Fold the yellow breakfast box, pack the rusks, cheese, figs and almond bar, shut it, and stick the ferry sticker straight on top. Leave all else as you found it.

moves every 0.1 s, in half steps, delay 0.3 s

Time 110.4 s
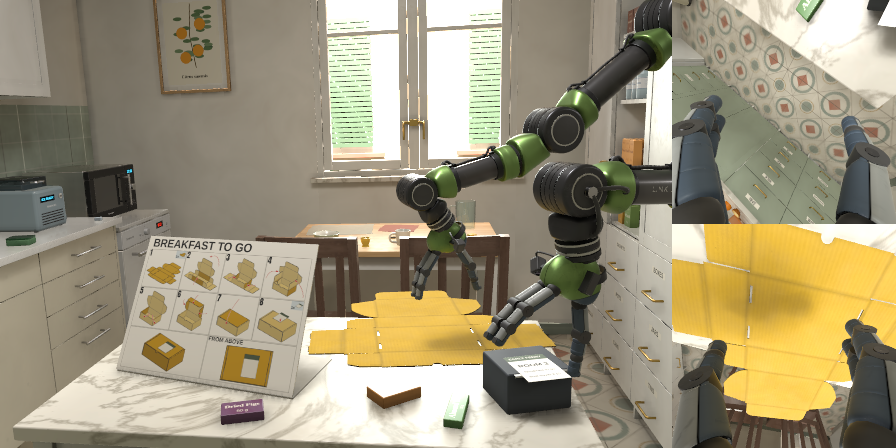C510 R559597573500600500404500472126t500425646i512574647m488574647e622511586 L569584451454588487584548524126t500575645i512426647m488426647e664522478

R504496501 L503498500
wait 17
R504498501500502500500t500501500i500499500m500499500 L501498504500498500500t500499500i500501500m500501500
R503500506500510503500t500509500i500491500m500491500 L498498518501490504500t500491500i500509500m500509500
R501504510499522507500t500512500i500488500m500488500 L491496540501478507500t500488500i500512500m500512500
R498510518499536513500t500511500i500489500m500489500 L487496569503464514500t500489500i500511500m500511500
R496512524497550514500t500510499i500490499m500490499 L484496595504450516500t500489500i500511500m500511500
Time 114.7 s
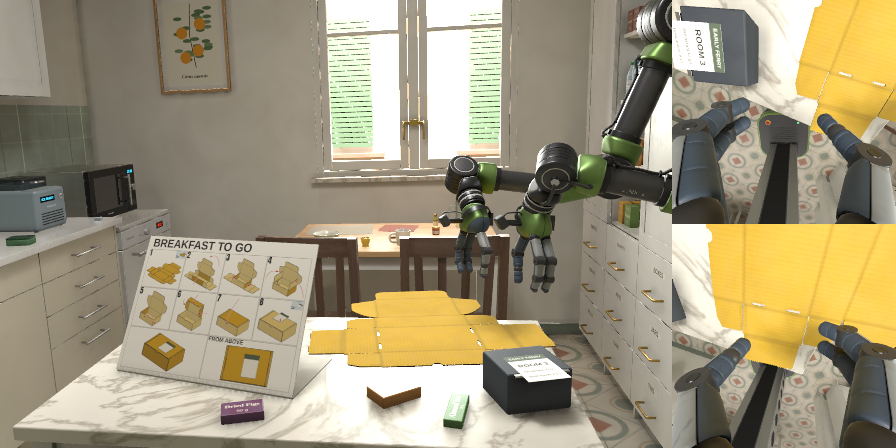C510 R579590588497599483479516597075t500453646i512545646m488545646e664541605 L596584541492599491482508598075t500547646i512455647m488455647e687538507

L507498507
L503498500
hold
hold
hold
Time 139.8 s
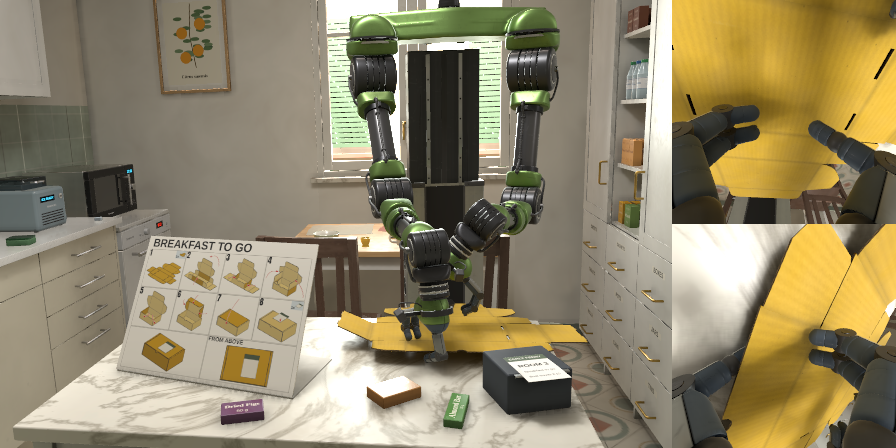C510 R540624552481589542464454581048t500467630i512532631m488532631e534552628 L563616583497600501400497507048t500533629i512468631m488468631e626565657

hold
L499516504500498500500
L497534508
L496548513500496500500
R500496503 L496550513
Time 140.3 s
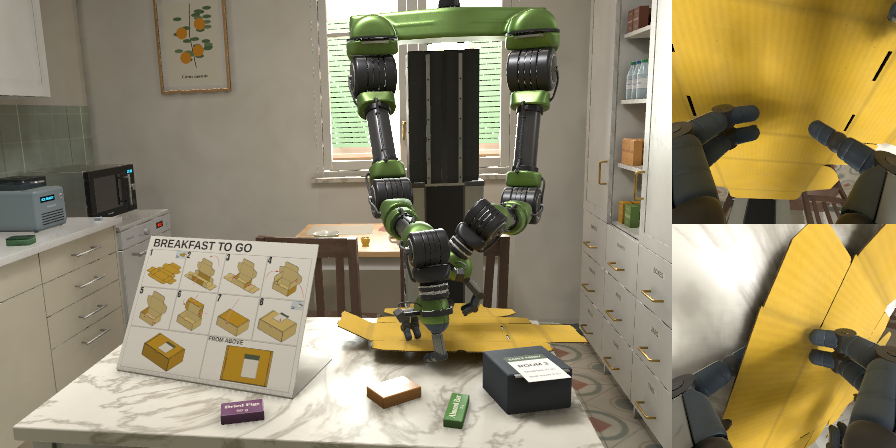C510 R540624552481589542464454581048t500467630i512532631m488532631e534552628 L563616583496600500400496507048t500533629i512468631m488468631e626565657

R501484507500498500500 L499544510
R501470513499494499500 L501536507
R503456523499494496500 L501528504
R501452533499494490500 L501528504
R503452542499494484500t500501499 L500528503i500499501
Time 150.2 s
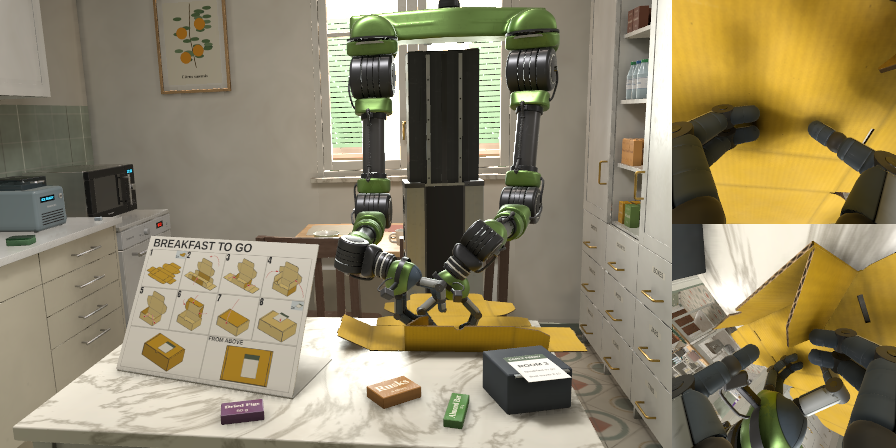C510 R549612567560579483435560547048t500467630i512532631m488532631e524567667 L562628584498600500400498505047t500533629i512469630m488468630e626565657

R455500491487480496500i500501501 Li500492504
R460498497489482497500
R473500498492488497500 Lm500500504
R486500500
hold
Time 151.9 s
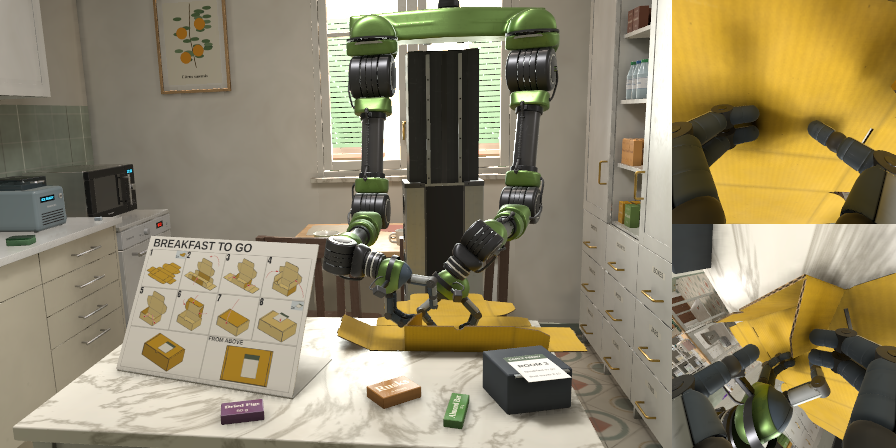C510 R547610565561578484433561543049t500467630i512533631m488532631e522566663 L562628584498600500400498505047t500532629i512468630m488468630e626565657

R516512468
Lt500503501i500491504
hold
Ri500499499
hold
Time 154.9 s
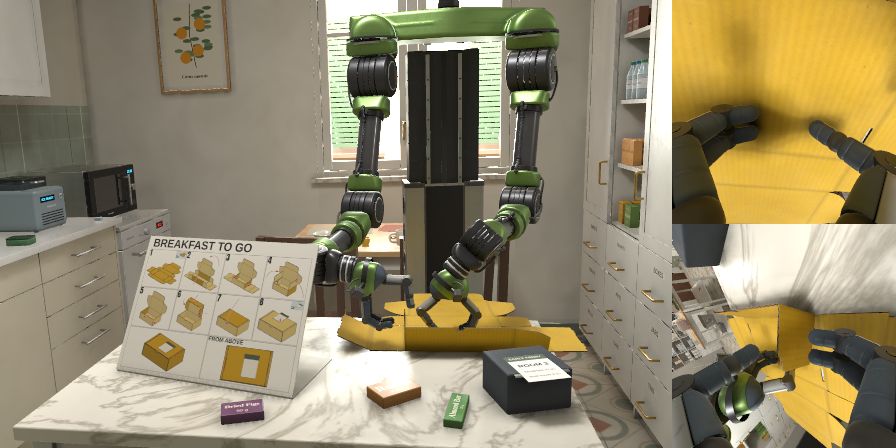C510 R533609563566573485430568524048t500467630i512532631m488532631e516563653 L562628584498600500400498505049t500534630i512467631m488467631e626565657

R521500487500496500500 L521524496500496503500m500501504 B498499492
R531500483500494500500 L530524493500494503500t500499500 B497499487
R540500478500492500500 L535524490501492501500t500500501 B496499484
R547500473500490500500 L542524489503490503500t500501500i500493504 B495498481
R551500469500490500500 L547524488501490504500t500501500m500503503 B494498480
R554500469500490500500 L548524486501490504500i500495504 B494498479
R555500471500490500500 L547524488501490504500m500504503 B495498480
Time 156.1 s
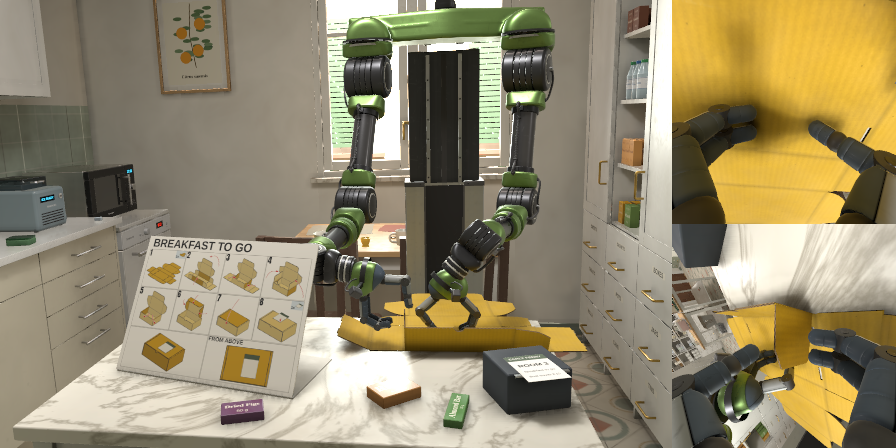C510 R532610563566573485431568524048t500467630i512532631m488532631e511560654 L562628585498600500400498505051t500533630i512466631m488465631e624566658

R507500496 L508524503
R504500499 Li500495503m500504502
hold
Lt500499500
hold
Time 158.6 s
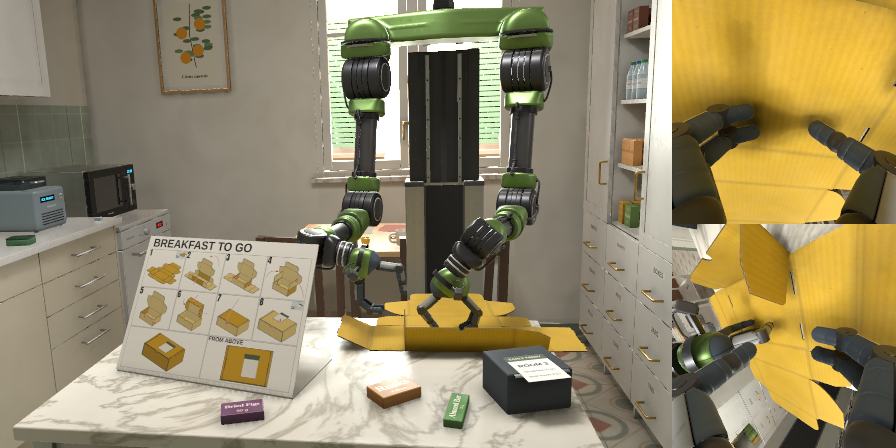C510 R530608588561578483426563524056t500463635i512536636m488536636e517566677 L562626584498600500400498504050t500533629i512463633m488468632e624566659

R504516612511532503500 L482518445
R502512591508526503500 L490526467
R504522561506516500500 L499530487
R505538534501504496500 L501530499500500500500
R508560517499496493500 L501524501
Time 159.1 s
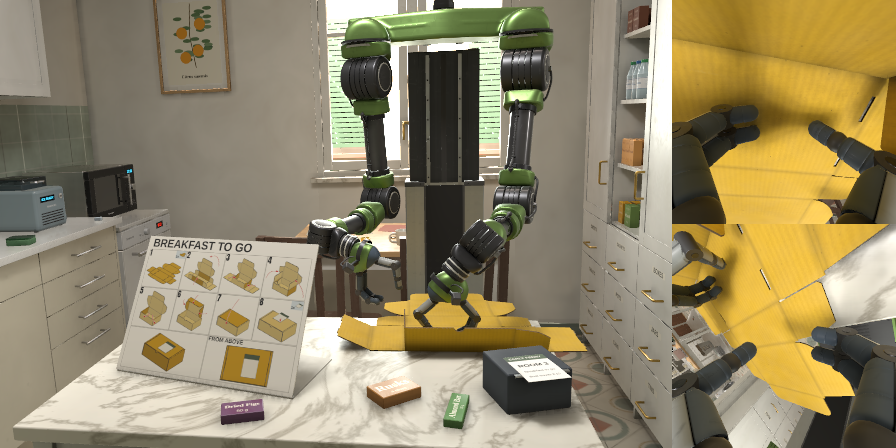C510 R530612613554581476433558546056t500463635i512536636m488536636e532566706 L559627572497600500400497504048t500533629i512467631m488468631e619563648

R510574504496492490500 Lm500499501
R517574500492488483500
R525566500487484473500 L501522501t500500501m500499502
R538546499483478463500 Lm500499503
R547526502479476453500 Li500500503
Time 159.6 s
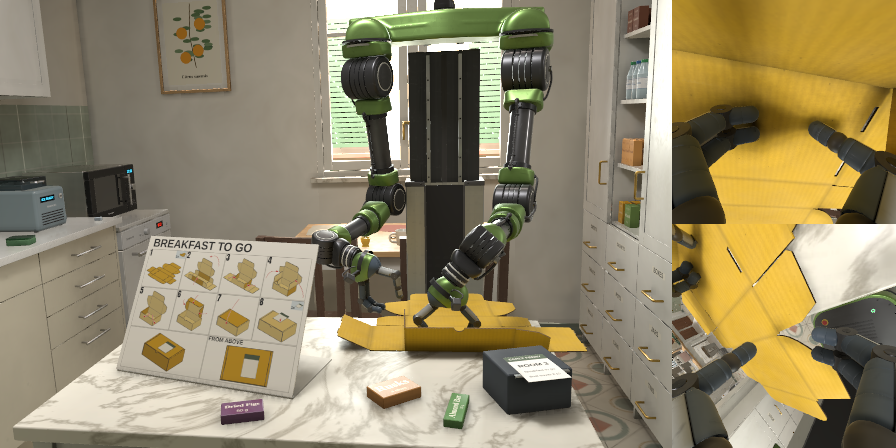C510 R531622620556579475436561547056t500463635i512536636m488536636e536565710 L558629571497600500400497504048t500533629i512468629m488469629e617562646

R549508502476476450500
R547500502476478448500 Lt500501502m500498504
R534498500483482460500 Li500500504
R518498499490490476500
Lt500501502m500498504
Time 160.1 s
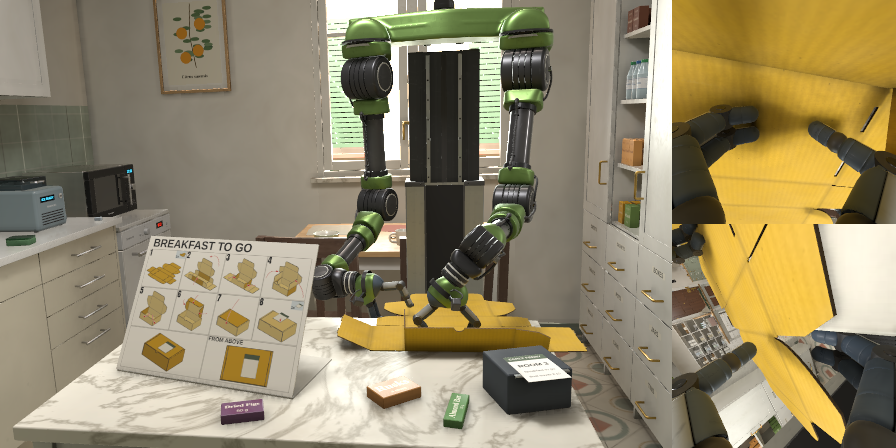C510 R540629620579555475451582529056t500463635i512536636m488536636e529567700 L558629571497600500400497504048t500533629i512468629m488468629e617562646

hold
Lm500498504
Li500501504
Rt500505495i500495495m500495495
Lm500497504
Rt500505496m500495496
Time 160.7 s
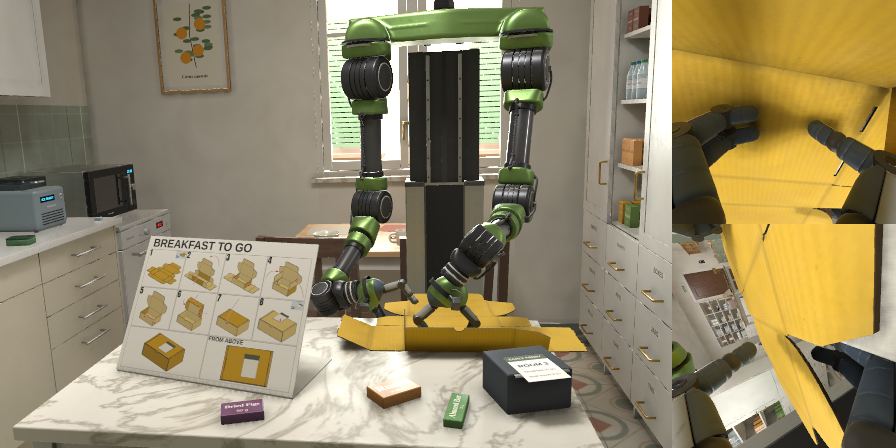C510 R544628621588542477462590520056t500463635i512536636m488536636e525568694 L558628571497600500400497504047t500533630i512468630m488468630e617562646

Rt500504498i500497498m500496498 Lt500502501
Rt500504499i500496499m500495499 Li500500503
Rt500506500i500495500m500495500
Rt500505500i500495500m500495500 Lm500496504
Rt500505500i500495500m500495500
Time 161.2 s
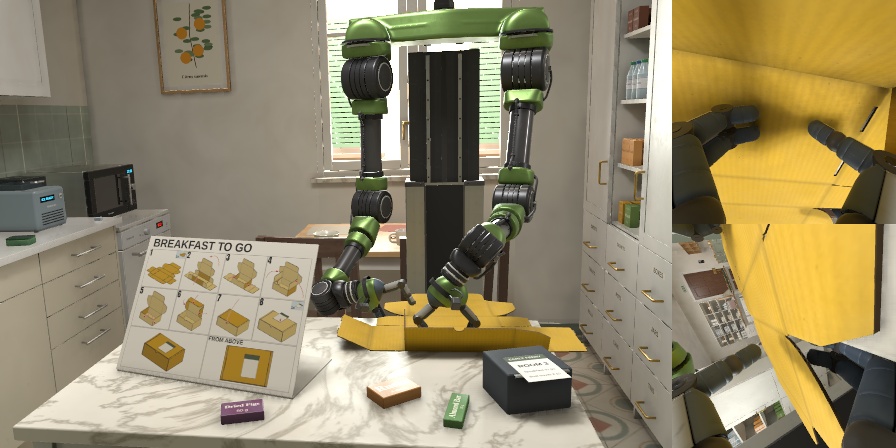C510 R544628621588542477462590521043t500469630i512530631m488529631e525568694 L558628571497600500400497504047t500533630i512468631m488469630e617562646

Rt500505500i500495500m500495500
Rt500505500i500495500m500495500
Rt500505500i500495500m500495500 Lm500495504
Rt500505500i500495500m500495500
Rt500505500i500495500m500495500
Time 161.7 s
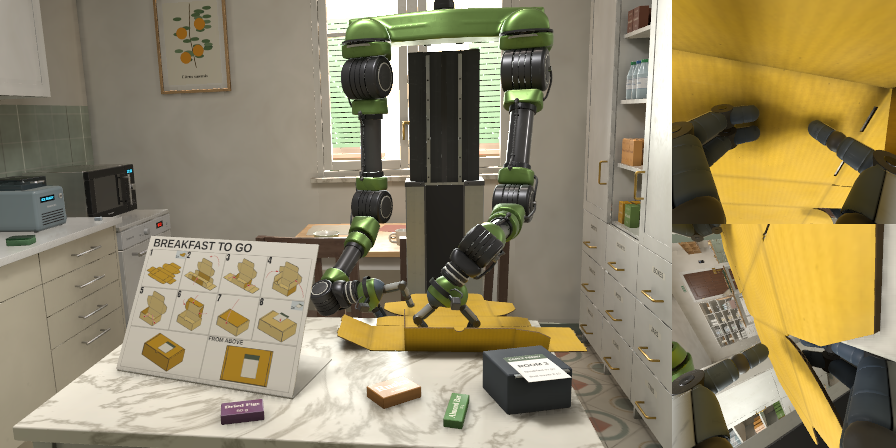C510 R544628621588542477462590521029t500477630i512523631m488522630e525568694 L558628571497600500400497504047t500533630i512468631m488469630e617562646

Rt500505500i500495500m500501500
Rt500505500i500495500
Rt500505500i500495500m500502500 Li500499503m500494504
Rt500505500i500499500
Rt500505500 Lt500502500
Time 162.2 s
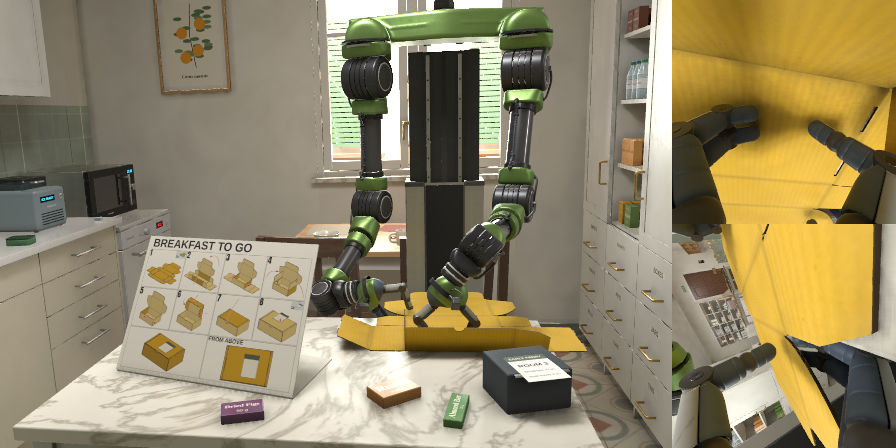C510 R544628621588542477462590521016t500484630i512516631m488518631e525568694 L558628571497600500400497504047t500533630i512468631m488469630e617562645

Rt500505500i500501500
Rt500505500
Rt500502498i500497498m500498499 Lt500502501m500494504
Rt500506494i500492496m500493497
Rt500510490i500488493m500488494 Lm500493504
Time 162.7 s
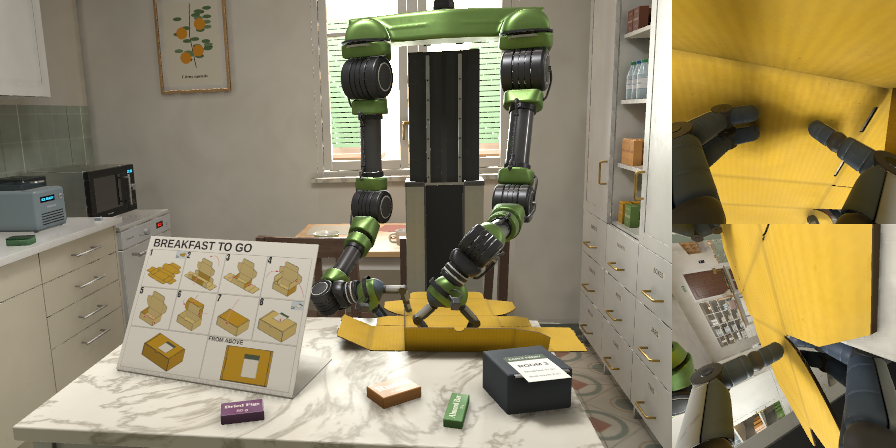C510 R544628621588542477462590521008t500492630i512515631m488519631e525568694 L558628571498600500400498504048t500533629i512468630m488468630e617562645

Rt500512490i500487493m500488494
Rt500510493m500491496
Rt500510493i500488494m500491496
hold
Rt500511493
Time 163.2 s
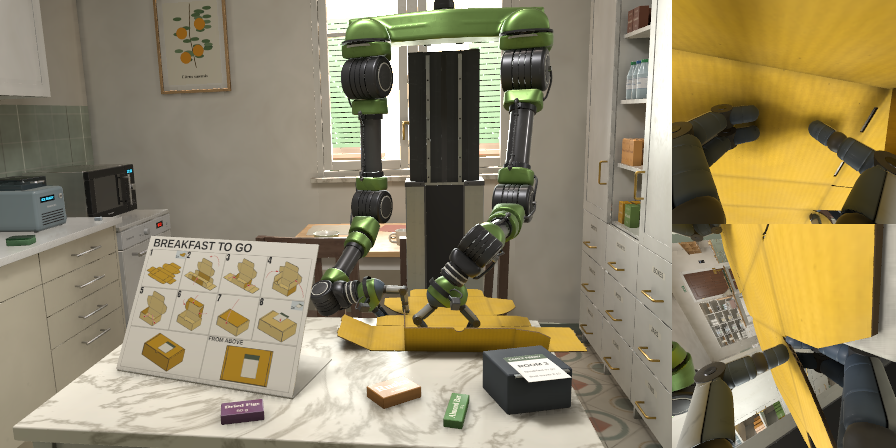C510 R544628621588542477462590521000t500497625i512511629m488513628e525568694 L558628571498600500400498504048t500533629i512468630m488468630e617562645

R500496497504500501500i500488494m500491496
R500484497514500500500
R501470496527498499500 Lm500492504
R503460494535498499500
R504454493540498497500t500511492i500486492m500490495
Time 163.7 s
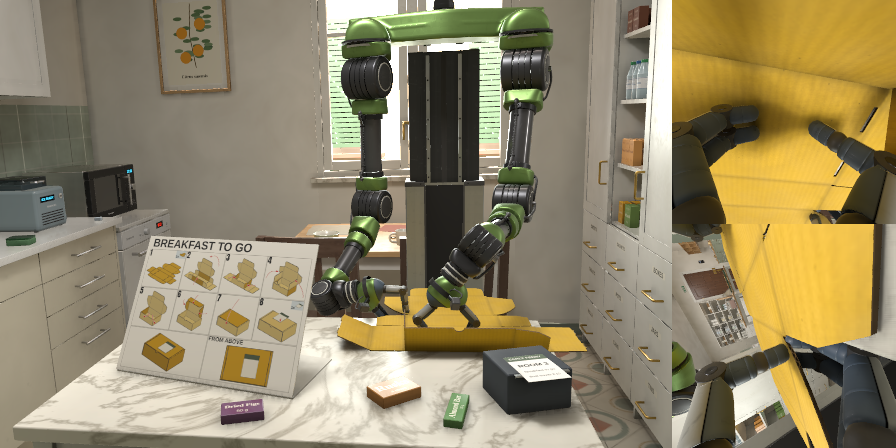C510 R544628621588542478462590521000t500497625i512510630m488513629e525568694 L558628571498600500400498504048t500533629i512468630m488468630e617562645

R504452490541498496500
R504452487541498496500
R504452484541498496500 Li500500503
R504452482540498497500
R503454477540498497500
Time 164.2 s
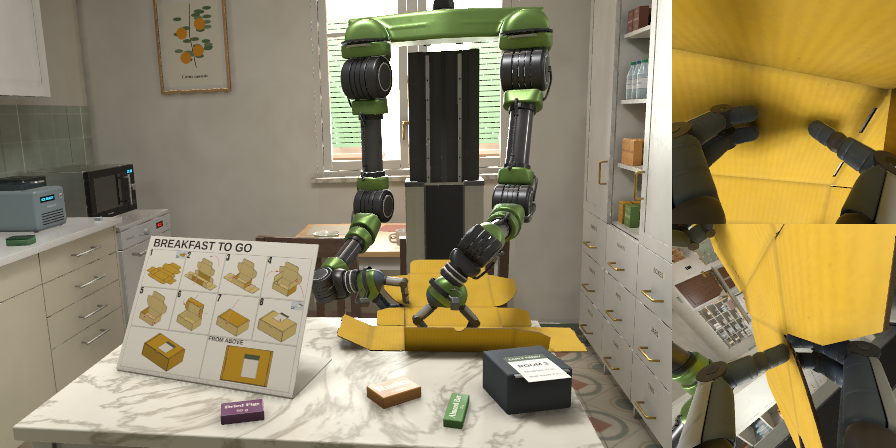C510 R544620619589545490463583543000t500498625i512511630m488512628e526567697 L558628571498600500400498503048t500533629i512467630m488467630e617562646

R503456475540496497500 Li500501503
R502458470538496496500 Lm500494505
R502464467528498497500
R500472463503498500500t500510493i500484490m500492496
R500480458480500503500 Li500502503m500495506
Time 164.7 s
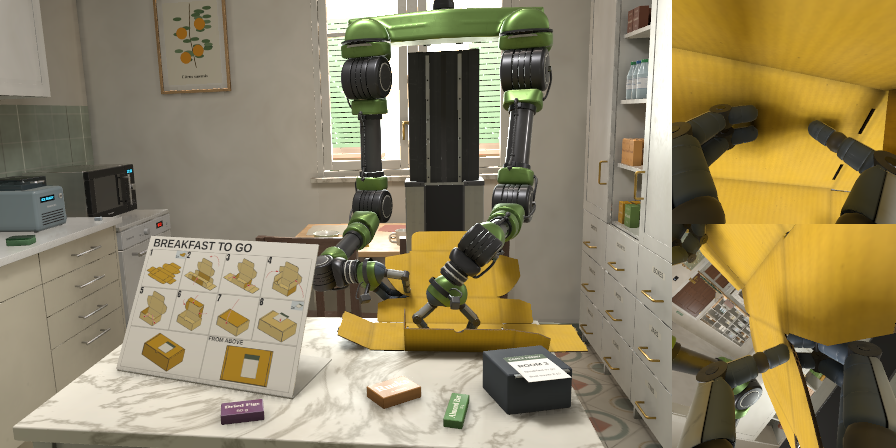C510 R544611615590544504464568564000t500498625i512512630m488512628e525568695 L558628571498600500400498504049t500533629i512467630m488467629e617562645

R499488453469500503500
R499492448472500503500i500481489m500493497
R499496445483500503500
R499498442496500501500 Lt500502501m500495505
R502506442507500501500 Li500503502
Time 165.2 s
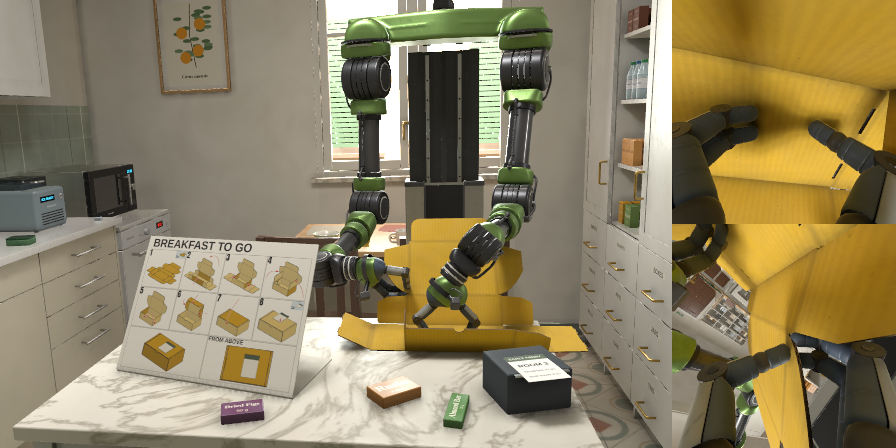C510 R543608608590544504464569563000t500499625i512515631m488511628e523568690 L558628571498600500400498504049t500533630i512467631m488467630e617562645

R500514441517500500500 Lm500496505
R500520441524500499500
R502526445531500497500t500509495i500483490 Li500503502
R503530446540498497500
R503534449547500496500 Lm500496504
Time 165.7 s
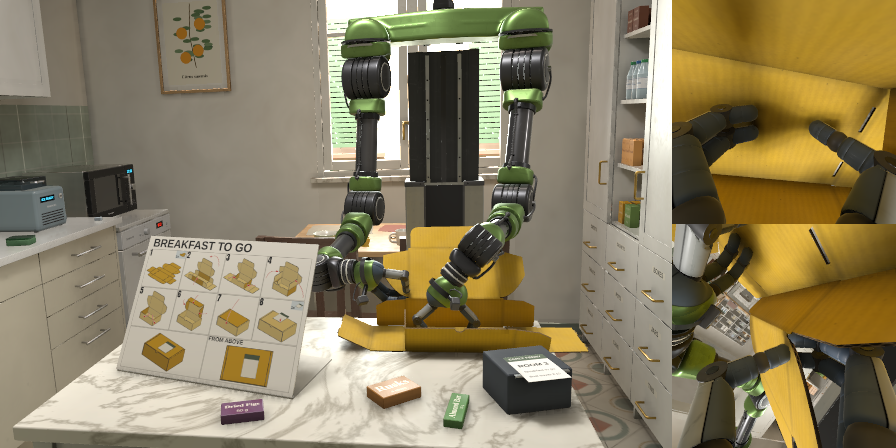C510 R542607598590543505464568564000t500498625i512512630m488512629e519567681 L558628570498600499400498504050t500534630i512467631m488467631e617561645

R504536453555500496500m500490495 Lt500501500
R504532462554500497500 Li500503501
R506524475538500499500 Lt500501500
Lt500500501
Ri500487493m500486493 Li500503501
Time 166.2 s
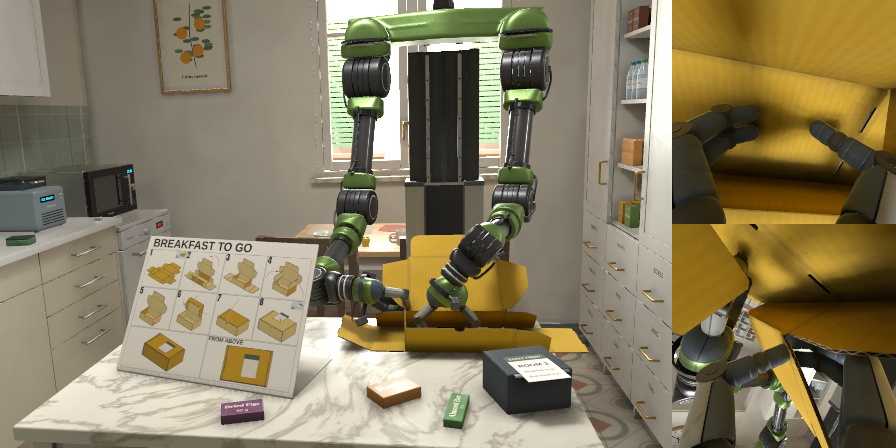C510 R541612588592536518466547582000t500498625i512510628m488514630e513563666 L558628570498600499400498504050t500534630i512467631m488467631e617562645

Rt500511493i500488495m500487493
Lt500500501
Lt500500501m500497504
R510502504489500503500 Lt500500499
R511490517470500504500 Lt500500499m500498504
R513478535456498504500
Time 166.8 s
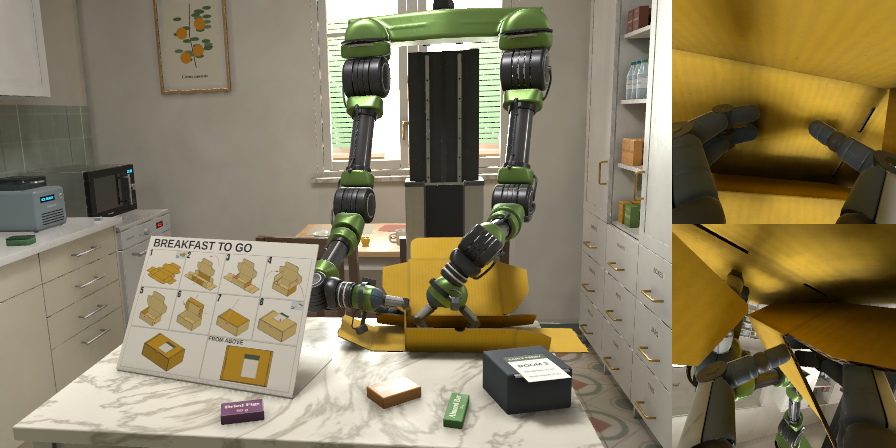C510 R541613586592533522466537586000t500498625i512510629m488516630e511561660 L558628570498600500400498504049t500533630i512468631m488467631e617562645

R514470554449498505500
R515468567456498504500 Lt500500501i500501502
R517472574470500504500t500511492i500486492m500489494 Lt500499501
R517478579482498501500 Li500500502m500498505
R515488578484500501500
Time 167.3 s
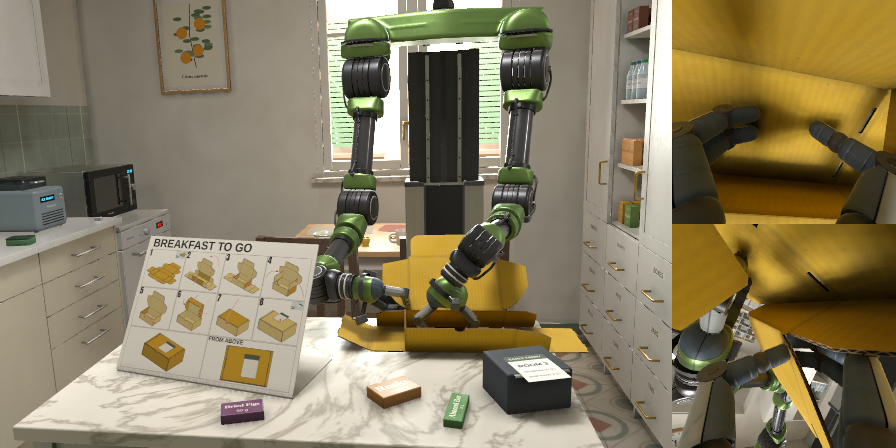C510 R541610590591539514465553577000t500498625i512510630m488514630e514564669 L558628570498600500400498504049t500534629i512469630m488467630e617562645

R515498572476498501500 Li500500502
R514506568466498503500 Li500500502
R510508552469498503500
R505504531479498501500 Li500499502m500500505
hold
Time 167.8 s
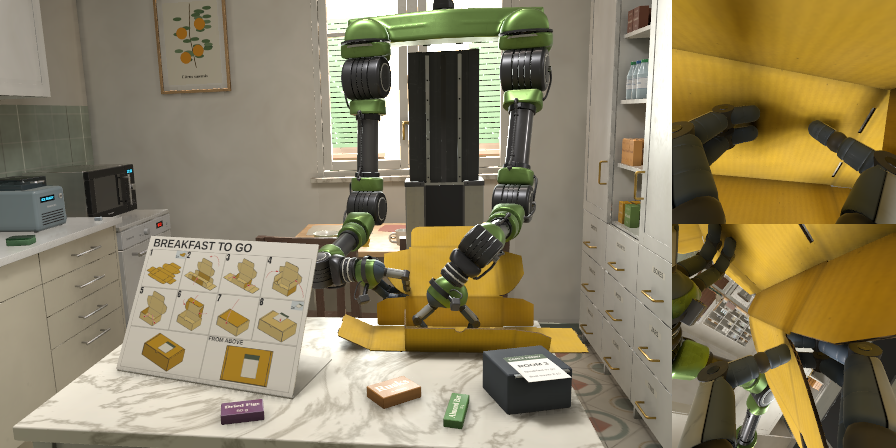C510 R543607605590543506464565567000t500499625i512512630m488513629e521568687 L558628570498600500400498504048t500533629i512469630m488466630e617562645

hold
Li500498502
R499494504
Rt500507495i500490495m500493496 Lm500501505
Rt500502499i500497499m500498499
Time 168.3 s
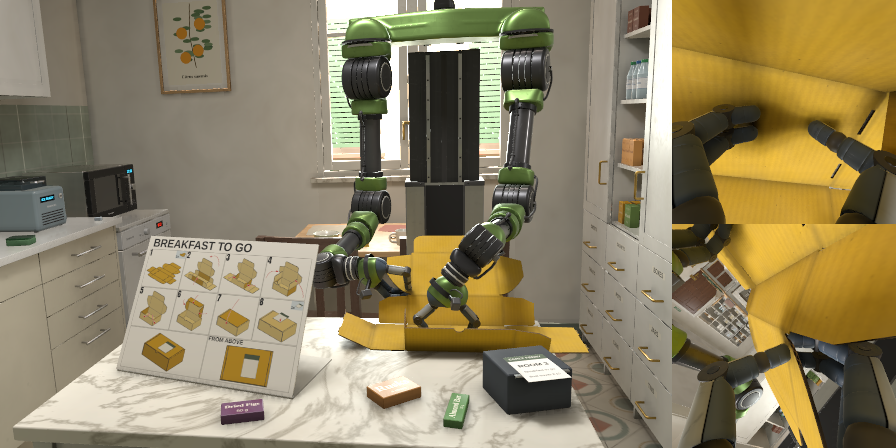C510 R545609611589545501463573557000t500499625i512512630m488513629e524568693 L558628571498600501400498504048t500533629i512469630m488466630e617562645

Rt500499500i500501500m500501500 Li500497502
Rt500497500i500501500m500502500 Lt500501501
Rt500496500i500502498m500503499
Rt500492501i500504499m500505500 Lm500502505
Rt500481503i500513499m500515500 Li500496502m500502504
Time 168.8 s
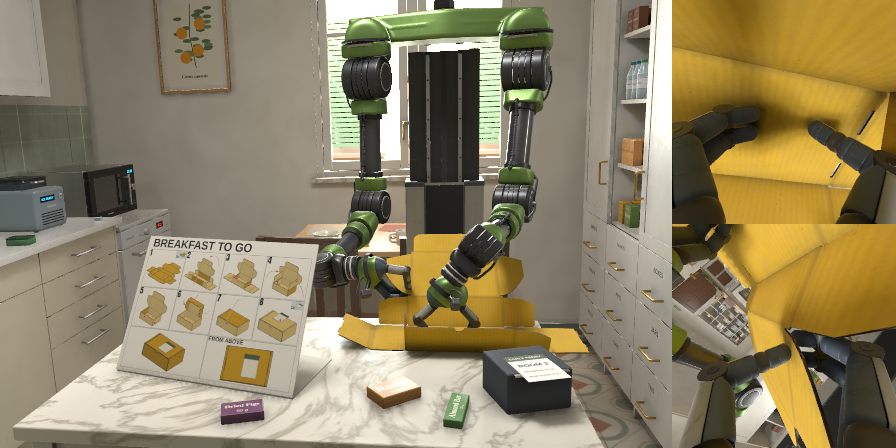C510 R545608611590544501463574556000t500498625i512515632m488515630e524568693 L558628571498600500400498504048t500533629i512469630m488466630e617562645

Rt500479503i500522502m500522507
Rt500479502i500516501m500517507
Rt500486501i500507499 Lm500503504
Rt500492501i500500498m500501501
Ri500498499 Li500495502
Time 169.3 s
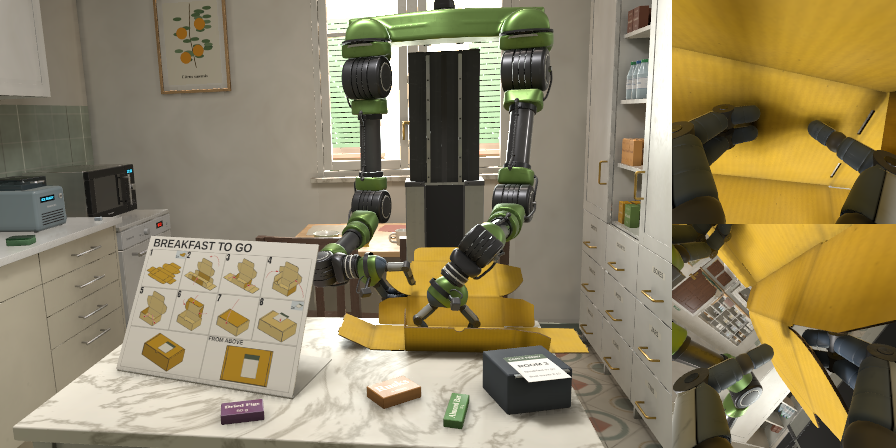C510 R544608612589545501462574556036t500478628i512530632m488532634e524568693 L558628571498600500400498504048t500533630i512469630m488466630e617562645

Lt500502501
hold
Lm500504504
hold
R499502499 Li500494502
R490502499
R482502501
R475502500 Li500494502m500504504
R473504501
R467504501 Lm500505504
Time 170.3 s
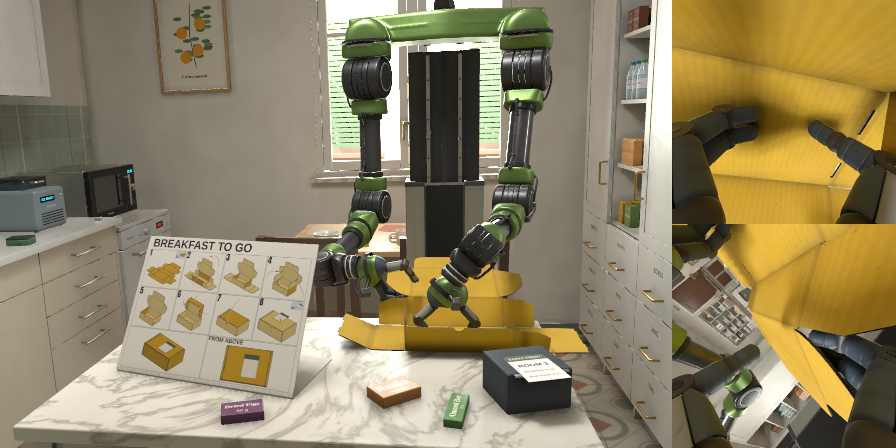C510 R544608612589545501462574556050t500467630i512532631m488537637e524568693 L558628571498600500400498504048t500533630i512469630m488467630e617562645

R465502501 Lt500502501
R460502503
R453500504
R446500505
R442498504m500498497 Lt500502501m500505504
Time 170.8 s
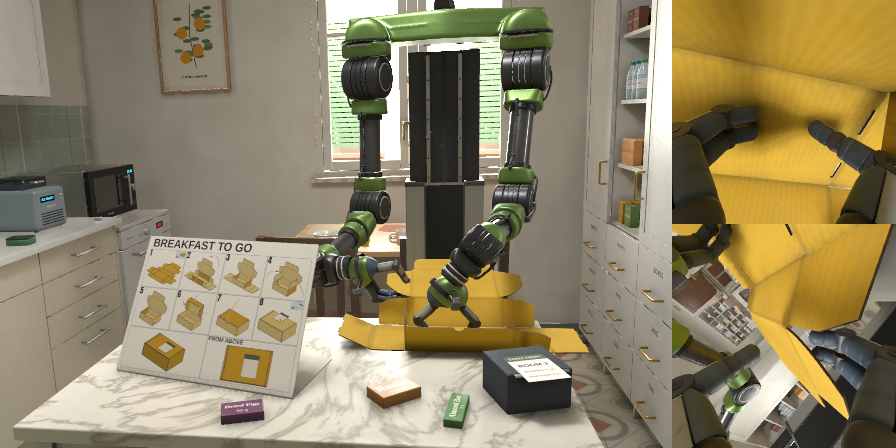C510 R538609612589545501463574556050t500467630i512532631m488536637e523568691 L559628571498600500400498504048t500533630i512468630m488467630e617562645

R442498504m500496495
R449498503m500496495
R465498501 Li500495503
hold
Lm500506504
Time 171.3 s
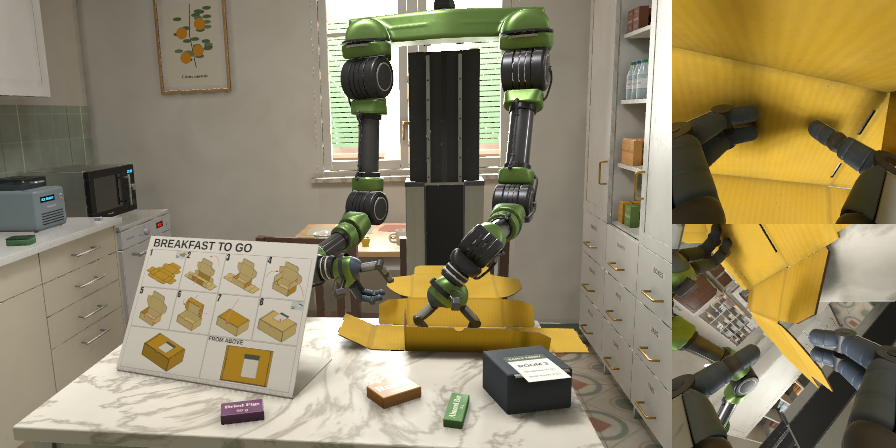C510 R528608613589545501463574556049t500467630i512532631m488534634e520567687 L559628571498600500400498504048t500533630i512468630m488467630e617562645

hold
hold
R499510496500510506500
R497518494499520510500 Li500494503m500505503
R497532491500536517500
R501540487498544521500
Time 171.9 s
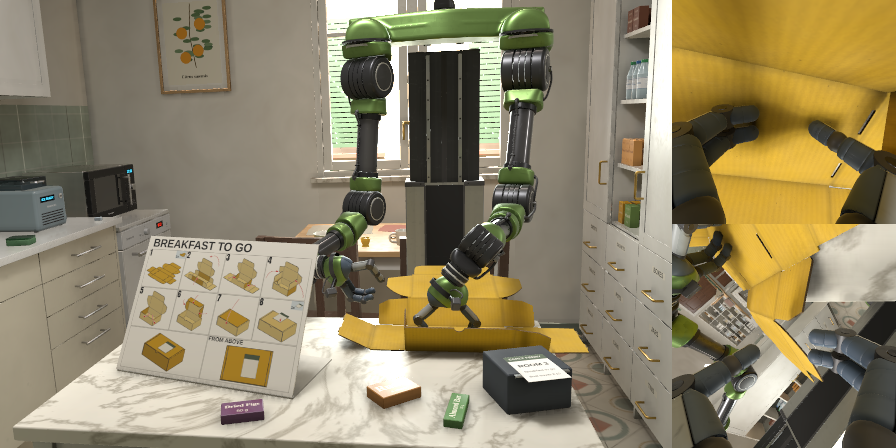C510 R523608614589545501462574556047t500467630i512532631m488532631e518567686 L559628571498600500400498504048t500533630i512468630m488467631e617562645

R517540483498546521500
R537534480497538520500
R552522482499526513500
R555510479500512508500
R543492469496500507500
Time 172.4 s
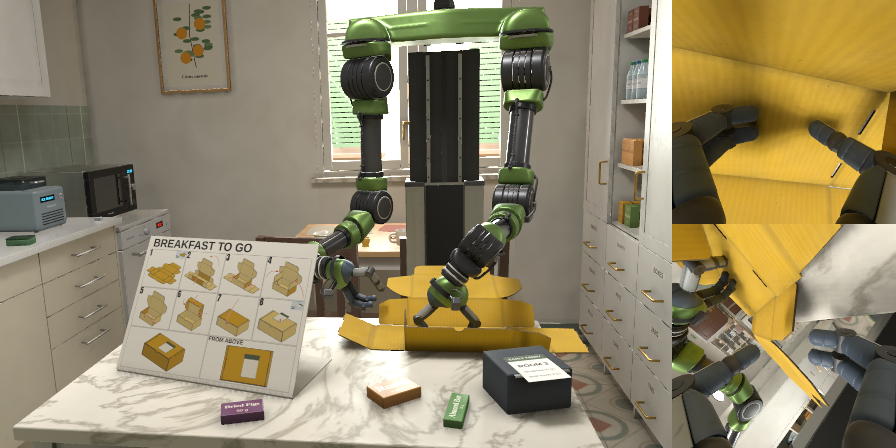C510 R524614612582554481468570564047t500467630i512532631m488532631e525568694 L559628571498600500400498504048t500533630i512468630m488468631e617562645

R526478455491488511500
R517466441486478517500
R516460431483468523500
R522464422481464524500
R532472424480464523500
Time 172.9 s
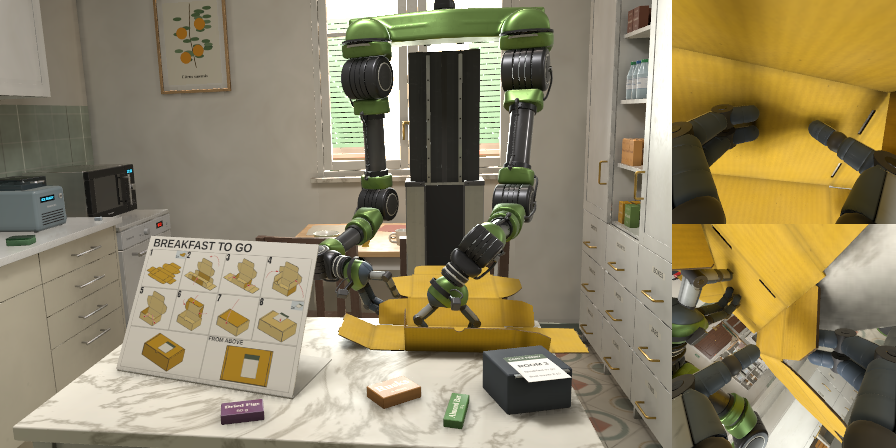C510 R533615606575560473468569565047t500467630i512532631m488532631e529567701 L559628571498600500400498504048t500533630i512468630m488468631e617562645

R550480442481464521500
R567484465482466518500i500498499
R579492492483468517500
R585500509483470514500 Li500494503m500505502
R580514524484470513500i500501500m500499499
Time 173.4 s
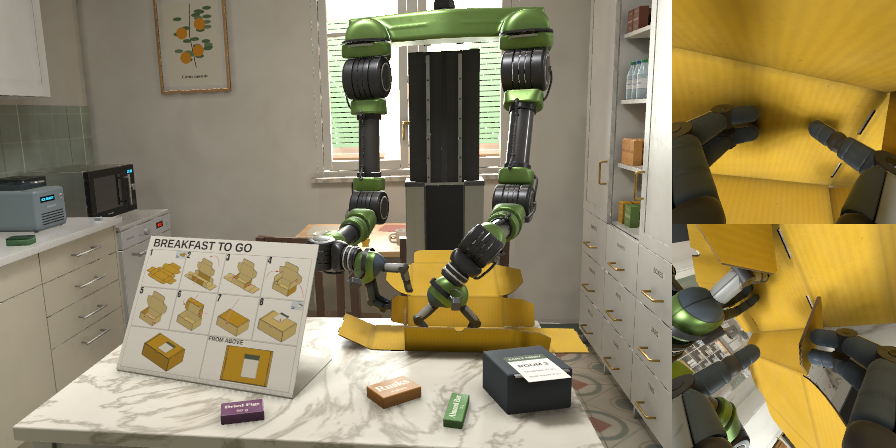C510 R538609592570569482443569545048t500467630i512533631m488532631e522568688 L559628571498600500400498504048t500533630i512468630m488468631e617562645

R575526533486472511500
R562536537489478508500m500499499
R549540536493486507500
R531530526
R513516513m500500501 Lm500504503
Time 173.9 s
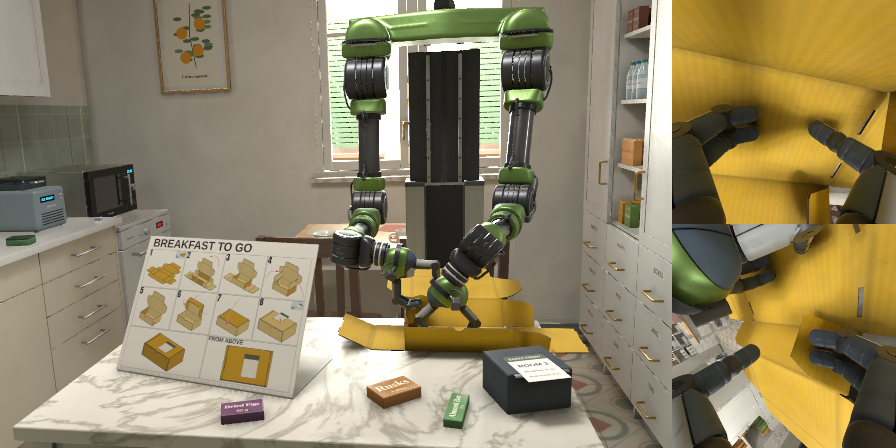C510 R554610594565575489428565523048t500467630i512532630m488532630e523568687 L559628571498600500400498504048t500533629i512468630m488468630e617562645

R493494496501502499500
R477480483504506496500 Lm500503503
R461470477506512494500
R449466474509516492500
R442470478510520490500
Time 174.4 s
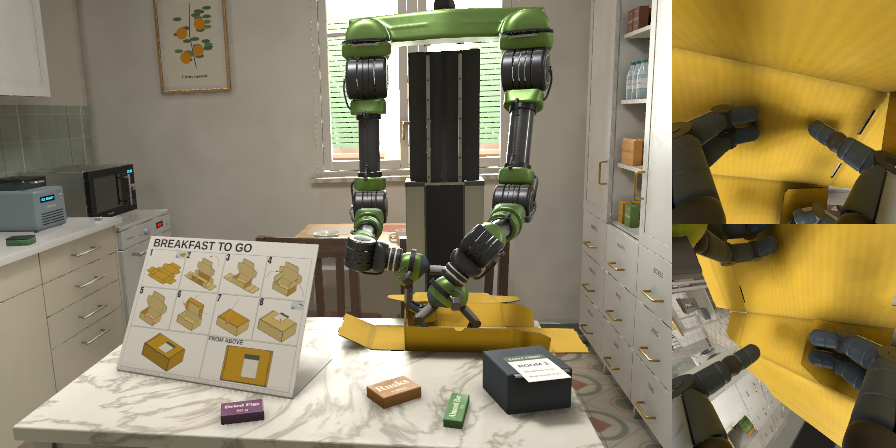C510 R560614599563577491425564517048t500467630i512532630m488531630e523568690 L559628571497600500400497504048t500533629i512468630m488468630e617562645

R441476483510520490500m500501500
R443488491510520490500 Li500494504m500502503
R448494495509518492500
R455500500509516492500
R458504503509514494500
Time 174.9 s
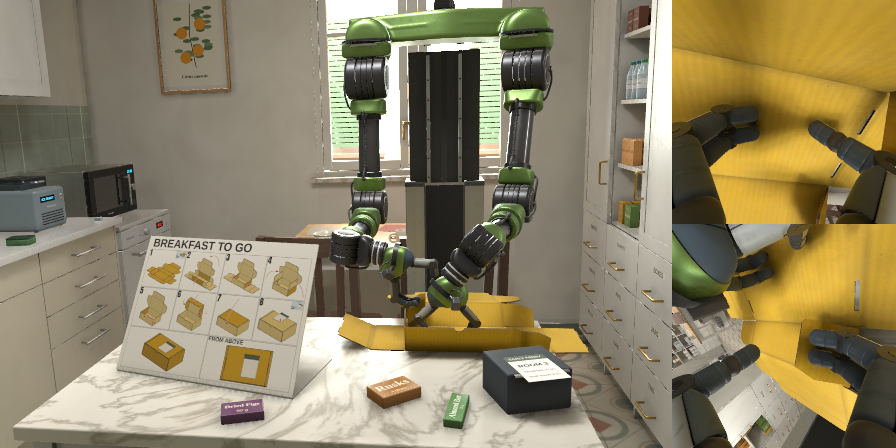C510 R551608594566574488431567528048t500467630i512532630m488531631e523568689 L559628571498600500400498504048t500533629i512468630m488468630e617562645

R458506505507510496500
R459508507
R470506504501504499500 Lm500501503
hold
R493502499
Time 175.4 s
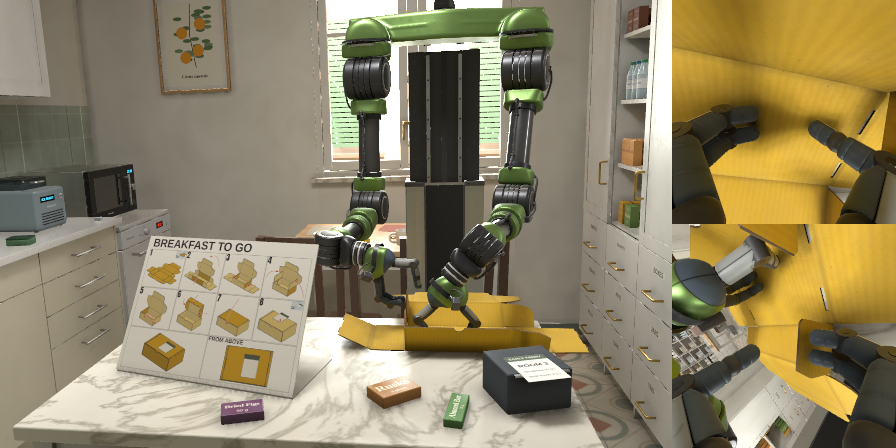C510 R541608595569571484438568539048t500467630i512532630m488532631e523568689 L559628571498600500400498504048t500533629i512468630m488468630e617562645

hold
hold
hold
R517498497499496501500
R535496496496492504500 Lm500500503
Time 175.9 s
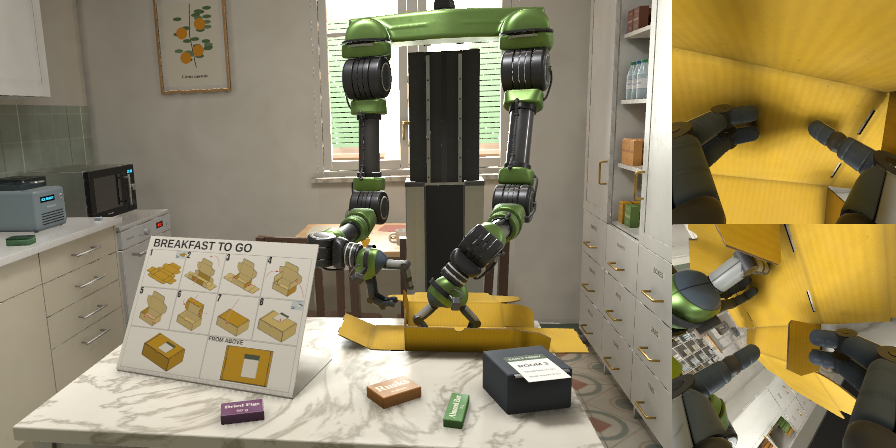C510 R537608595569571484440568541048t500467630i512532630m488532631e522568689 L558628571498600500400498504048t500533629i512468630m488468630e617562645

R555496496493488507500
R565498498491484508500
R571504503490480510500
R571514509487476510500
R566524516487476510500
R559532520489478508500m500499500 Li500495504
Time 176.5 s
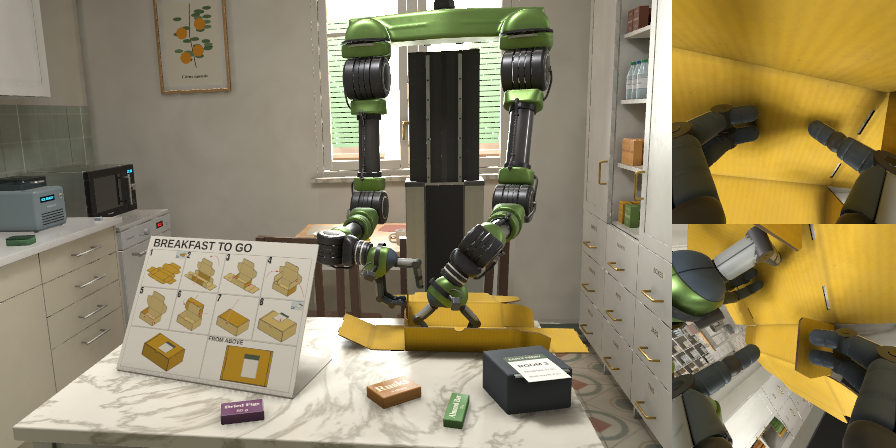C510 R544608595567573485435567535048t500467630i512532630m488532631e523568690 L558628571498600500400498504048t500533629i512467630m488468630e617562645

R548538523493484507500 Lm500500503
R538538521496490504500
R523528514
R510514507
R493494496501502499500
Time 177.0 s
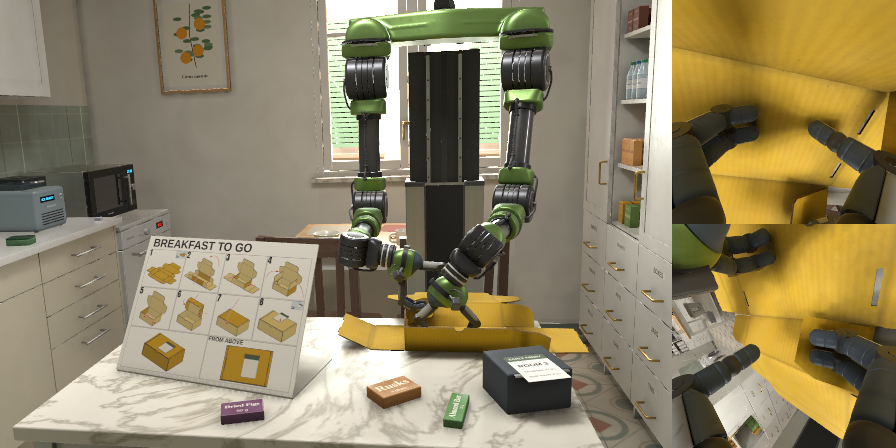C510 R558612598564576490426565519048t500467630i512532630m488532631e523568691 L558628571498600500400498504048t500533629i512467630m488468630e617562645

R477478486503506497500 Lm500499503
R461466480506512494500 Lt500503501i500495505
R448462478509516492500
R442468481510520490500
R441476486510520490500m500501500 L500522506
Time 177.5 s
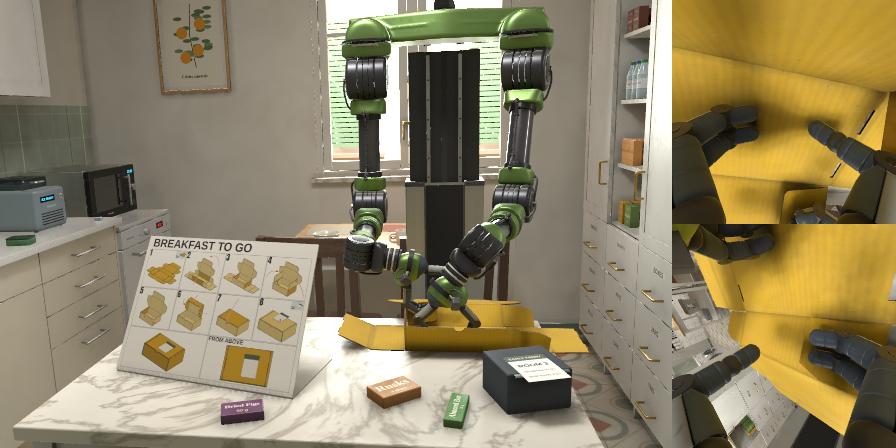C510 R559614599564576490426564518048t500467630i512532630m488531630e523568691 L558628571498600500400498504048t500533629i512467630m488468630e617562645

R445486493510520490500 L501512504
R449492497509518492500 L503502506
R455498500507516493500 L503490506i500496504
R458502503509514494500 L506478506t500499499
R460504508507510496500 L516464504501502507500t500498499
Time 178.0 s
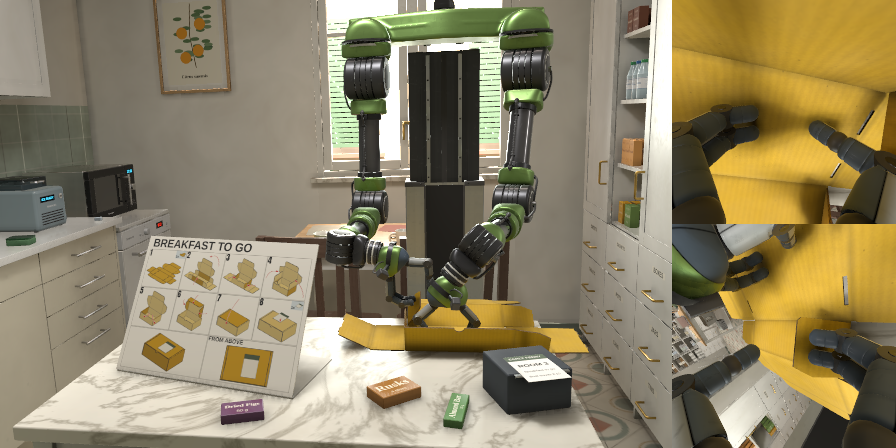C510 R548608596567573486433567531048t500467630i512532630m488532630e523568691 L558628571498600500400498504049t500534630i512467631m488468631e617562645

R462504510 L531448503500502514500i500500499m500501498
R463496500499498504500 L552430502501504521500i500503497
R468488484494490514500 L572414499501506527500t500499500i500504496
R472476469490480527500 L592414491503506534500m500500499
R476470459488472540500 L609424482503504540500
